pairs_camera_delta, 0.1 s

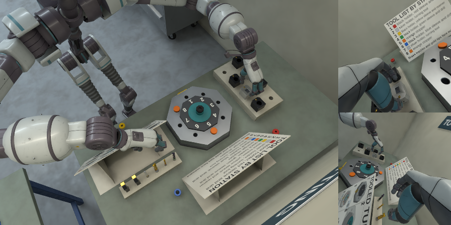R -81 134 923, 8 46 88, 99 -12 -2, 46, tips 21 25 153, 34 91 155, 9 91 155. L 401 -131 1216, 6 46 88, -53 -73 42, 61, tips 21 -17 153, 34 -99 154, 9 -98 155. Base. Camera 1164, -7 -46 -89

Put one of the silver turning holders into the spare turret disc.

R: position x=+0 y=+0 z=+0 grip=+1 thumb thumb_x=+0 thumb_y=+0 thumb_z=+0 index index_x=+0 index_y=+0 index_z=+0 | L: position x=+0 y=+2 z=+2 rotation rx=-0.1 ry=+0.4 rz=+0.2 grip=+1 thumb thumb_x=+0 thumb_y=+0 thumb_z=+0 index index_x=+0 index_y=-1 index_z=+0 middle middle_x=+0 middle_y=+0 middle_z=+0 | base forward=+0 left=+0 turn_left=+0.0
